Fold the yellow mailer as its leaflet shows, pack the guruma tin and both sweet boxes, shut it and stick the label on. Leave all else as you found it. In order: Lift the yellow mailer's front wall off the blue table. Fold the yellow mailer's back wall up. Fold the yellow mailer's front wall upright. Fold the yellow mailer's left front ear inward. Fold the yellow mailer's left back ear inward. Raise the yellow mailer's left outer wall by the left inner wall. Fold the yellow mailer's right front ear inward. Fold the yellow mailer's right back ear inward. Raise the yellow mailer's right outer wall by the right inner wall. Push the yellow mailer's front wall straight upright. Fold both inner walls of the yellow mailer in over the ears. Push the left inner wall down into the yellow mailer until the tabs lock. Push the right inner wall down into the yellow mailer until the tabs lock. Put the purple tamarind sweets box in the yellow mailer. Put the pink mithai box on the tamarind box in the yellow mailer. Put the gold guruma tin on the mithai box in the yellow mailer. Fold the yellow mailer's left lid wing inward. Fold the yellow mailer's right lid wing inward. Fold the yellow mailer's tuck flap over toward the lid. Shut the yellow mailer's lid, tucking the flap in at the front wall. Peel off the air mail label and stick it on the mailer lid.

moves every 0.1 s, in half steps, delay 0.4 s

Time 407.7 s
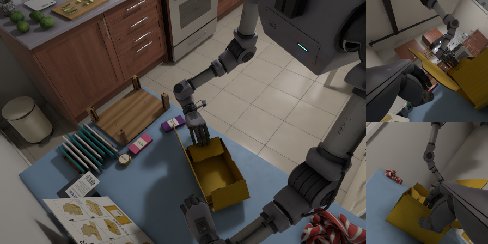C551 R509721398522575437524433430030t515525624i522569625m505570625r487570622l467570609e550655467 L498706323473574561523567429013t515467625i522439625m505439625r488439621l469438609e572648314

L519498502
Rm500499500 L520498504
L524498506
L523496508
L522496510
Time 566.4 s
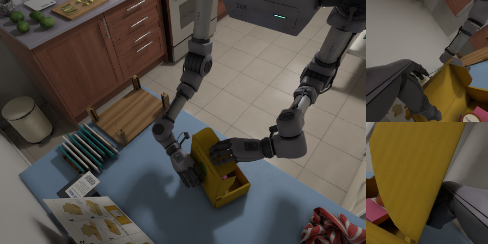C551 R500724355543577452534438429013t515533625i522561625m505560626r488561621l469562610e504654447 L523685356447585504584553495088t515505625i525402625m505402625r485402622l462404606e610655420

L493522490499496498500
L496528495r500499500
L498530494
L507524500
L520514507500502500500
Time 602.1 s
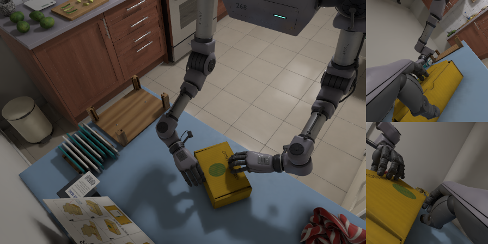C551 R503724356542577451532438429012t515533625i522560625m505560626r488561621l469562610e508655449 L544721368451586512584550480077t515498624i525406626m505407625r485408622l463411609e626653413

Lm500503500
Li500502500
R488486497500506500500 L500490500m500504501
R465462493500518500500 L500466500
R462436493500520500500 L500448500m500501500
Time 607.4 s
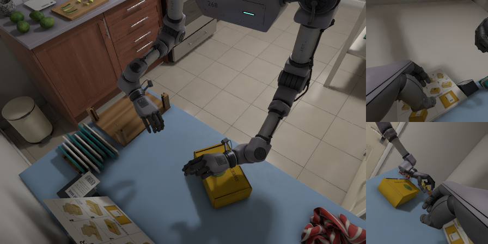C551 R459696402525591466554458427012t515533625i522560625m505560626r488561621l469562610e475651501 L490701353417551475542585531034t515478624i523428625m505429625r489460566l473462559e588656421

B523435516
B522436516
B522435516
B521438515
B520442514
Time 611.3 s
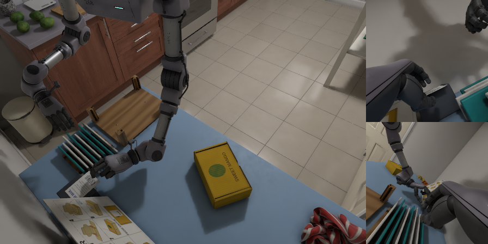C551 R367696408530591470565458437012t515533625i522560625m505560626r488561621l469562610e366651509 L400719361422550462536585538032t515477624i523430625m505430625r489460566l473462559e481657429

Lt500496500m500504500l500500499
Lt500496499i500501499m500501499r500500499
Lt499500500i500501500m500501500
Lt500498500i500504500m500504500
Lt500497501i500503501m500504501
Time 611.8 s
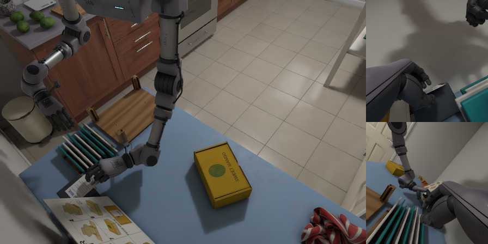C551 R367696408530591470565458437012t515533625i522560625m505560626r488561621l469562610e366651509 L395720358423550462537585538022t515472624i522435625m505434625r489460567l473462560e476656422

Li500504500m500504500
Lt500499500i500501500m500501500
Lt500493498i500505499m500504499r500500499l500500499
Lt500497499i500501500m500501500r500500501l500500501
Lt500494498i500502499m500502499r500500499l500500499
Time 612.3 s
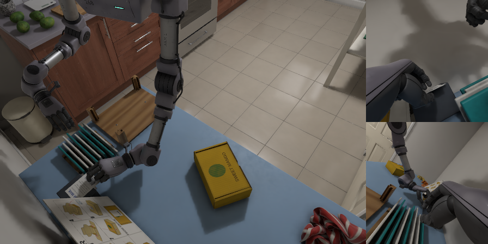C551 R367696408530591470565458437012t515533625i522560625m505560626r488561621l469562610e366651509 L395720358423551462537585538014t515468624i522439625m505439625r489460566l473462559e476656423

Lt500501501i500501501m500502501r500500501l500500501
Lt500499501i500503500m500504500
Li500504500m500504500
Lt500496500i499505500m500499500
Lt500497499i500501500m500502499
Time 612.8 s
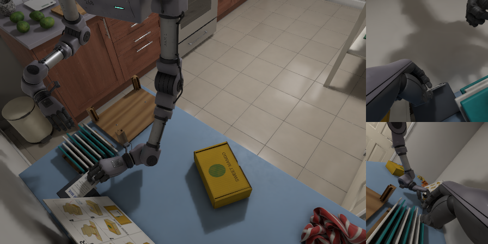C551 R367696408530591470565458437012t515533625i522560625m505560626r488561621l469562610e365651509 L395720358423551462537585538004t515462623i521443625m505443625r489460566l473462559e476656423

Lt501492497i500503498m500505498r500500497l500500498
Lt501488495i500505497m500508496
Li500506497r500500497l500500497
Lr500500497
Lr500500497l500500498
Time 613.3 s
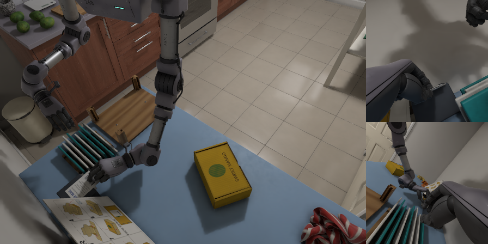C551 R367696408530591470565458437012t515533625i522560625m505560626r488561621l469562610e366651509 L396720358423550462537585538001t515462624i521446626m505444625r489460566l473462560e476656423

Lt501491497r500500497l500500498
Lm500508497r500499497l500500498
Ll500500498
Lr500499498l500499498
hold
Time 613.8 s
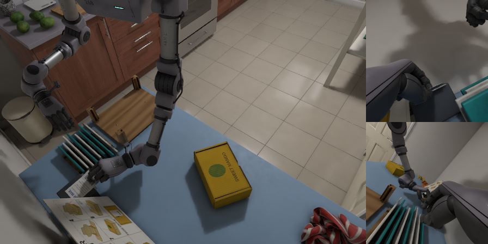C551 R367696408530591470565458437012t515533625i522560625m505560626r488561621l469562610e366651509 L395720358422550462536585538000t515459623i521447624m505445625r489460561l473462556e476656423

L501502502r500499498l500499498
L501492502
L502480504
L507466506r500499499l500499499
L515454509
L518442511
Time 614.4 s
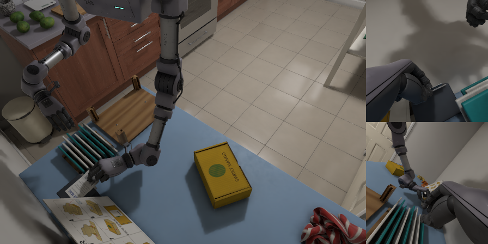C551 R367696408530591470565458437012t515533625i522560625m505560626r488561621l469562610e366651509 L395719358422550462536585538000t515459623i521447624m505445625r488458557l473461553e476656423

L520434511
L524430513
L529426515
L530424517
L530426517
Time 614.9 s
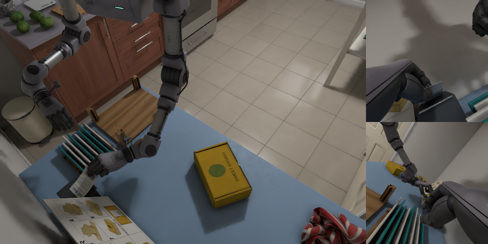C551 R367696408530591470565458437012t515533625i522560625m505560626r488561621l469562610e365651509 L398709360423551462537585538000t515459623i521447624m505448624r488457555l472460551e482657437

L518456510
hold
hold
L498500501
R504500505499498498500 L501498506499504503500
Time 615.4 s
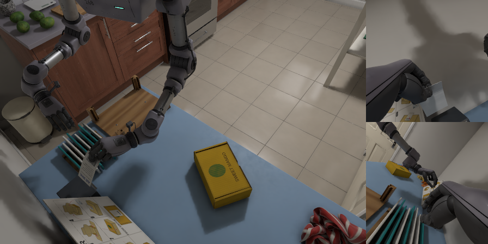C551 R367696408530591470565458437012t515533625i522560625m505560626r488561621l469562610e365651509 L406690364423551462537585538000t515459623i521447624m505448624r488457555l472460551e490655454

R526500519490490487500 L504494538496524506500
R550500537482482475500 L507488569494544511500
R560498545478480470500 L508486586495554513500
R559498543478480470500 L506484587493556514500
R559498543477478469500 L506484587494558516500
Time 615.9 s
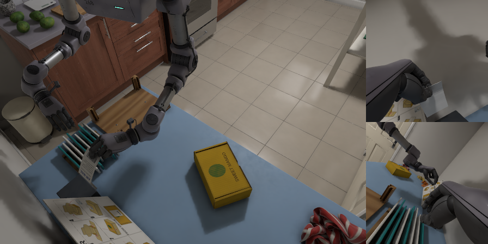C551 R367696409531590470565457438012t515533625i522560625m505560626r488561621l469562610e365651509 L406687365422550463537585538000t515459623i521447624m505448624r488457555l472460551e491655455

R558498542480480470500 L506484587494560516500
R536498526486488480500 L505484588493560514500
L503486580495554513500
R500498500 L500490548497534508500
R500500500500498500500 L498496516499514503500
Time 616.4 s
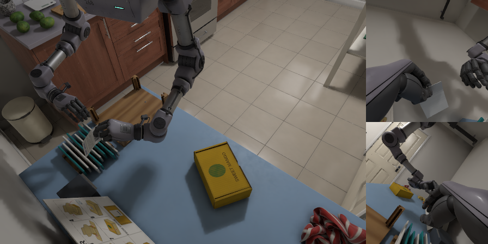C551 R383695420558572463560431460012t515533625i522560625m505560626r488561621l469562610e365649515 L407683388408539501538591514000t515459623i521447624m505448624r488457555l472460551e498654452

hold
hold
B500501500
B500505502
B500513506
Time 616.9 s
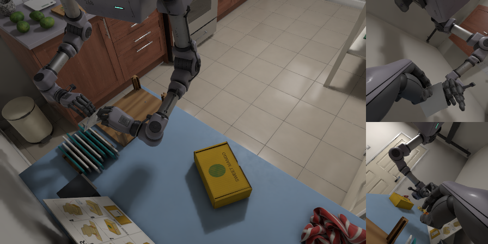C551 R388695423567564462556423468012t515533625i522560625m505560626r488561621l469562610e367649514 L408680405411531533532595497000t515459623i521447624m505448624r488457555l472460551e493655449

B500523510
B500533514
B500541517
B500548520
B500554523
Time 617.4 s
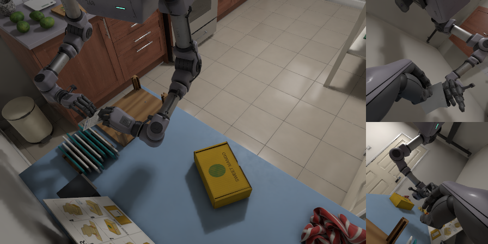C551 R391695422567564463556423469012t515533625i522560625m505560626r488561621l469562610e369649513 L410680404411531533532595497000t515459623i521447624m505448624r488457555l472460551e496656448

B500559526
R502500499 B499563527
B499566528
B499567529
B499566529
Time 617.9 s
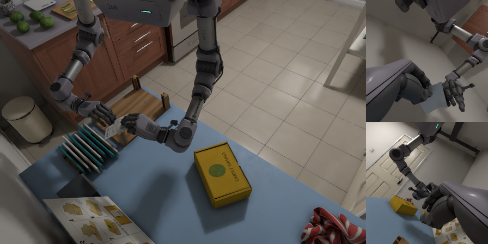C551 R416695409569564467558423473012t515533625i522560625m505560626r488561621l469562610e388649498 L437680393409531527532595500000t515459623i521447624m505448624r488457555l472460551e519656443

B499567529
B500564527
B500559525
B500553523
L500500502 B500546520
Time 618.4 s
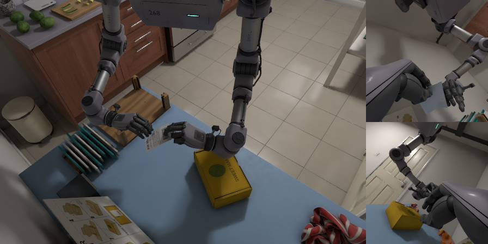C551 R456695394572564475561423479012t515533625i522560625m505560626r488561621l469562610e418649479 L479680380406531516532595503000t515459623i521447624m505448624r488457555l472460551e554656439

B500540517
B500532513
B500523510
B500513506
hold
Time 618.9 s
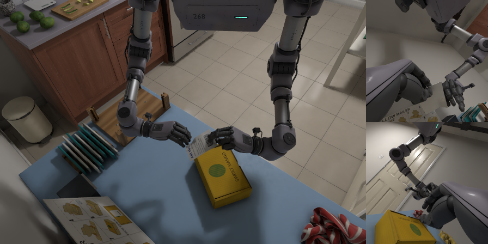C551 R493695384574564482563423485012t515533625i522560625m505560626r488561621l469562610e446649465 L516680372405531508532595506000t515459623i521447624m505448624r488457555l472460551e586656438

hold
hold
hold
hold
hold
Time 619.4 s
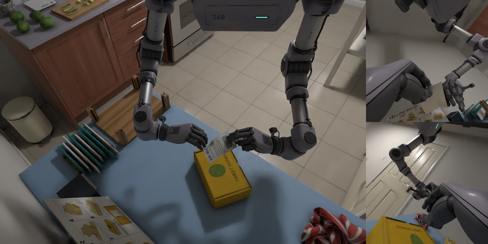C551 R506695381575564484563423487012t515533625i522560625m505560626r488561621l469562610e456649461 L530680371405531505532595507000t515459623i521447624m505448624r488457555l472460551e597655438

R502528500 L500528500
R502552502 L500558502
R502538502 L500566502
R500512500 L500562502
L500538500
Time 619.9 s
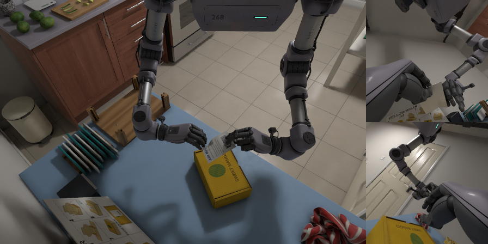C551 R505695381575564484563423487012t515533625i522560625m505560626r488561621l469562610e456649461 L529680371405531505531595507000t515459623i521447624m505448624r488457555l472460551e596655438

hold
hold
hold
L498516500
L498532498t502490497i500506498m500504498
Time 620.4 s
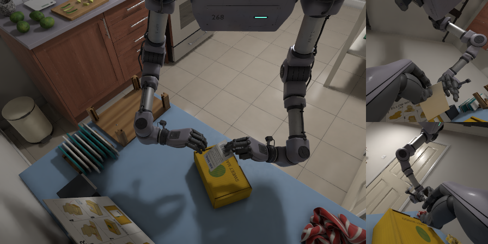C551 R505702381575564484563423487012t515533625i522560625m505560626r488561621l469562610e459651458 L529695371405531504531595507000t515459623i521447624m505448624r488457555l472460551e595657431

L498538498500498500500
R502502496 L498538498
R511512473 L504534502502500496500
R520522447 L510528501503500492500
R527526437500498500500 L516526502503500490500
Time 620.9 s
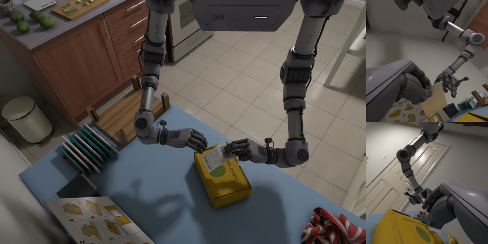C551 R505702381575564484563423487012t515533625i522560625m505560626r488561621l469562610e459651458 L529698371405531505531595507000t515459623i521447624m505448624r488457555l472460551e594657428

R526526441 L513524505503500488500
R519526456 L509522505504500485500
R511526471 L508520501504500485500
R505526487 L506520501504500485500
R501526494 L504520502506500483500
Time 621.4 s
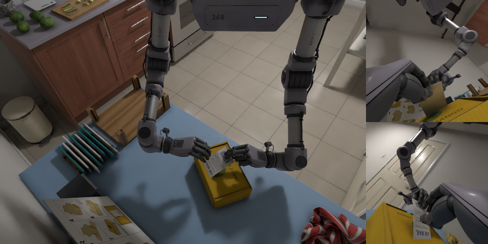C551 R509706372575564485563423487012t515533625i522560625m505560626r488561621l469562610e465655448 L531707371406535504535593509000t515458623i521447625m505448625r488457555l472460551e595657423

R500526500
R500524500
R511516505 L498500500500500498500
R523508509 L498500500501500494500
R530506513t500493502 L498502500501500494500
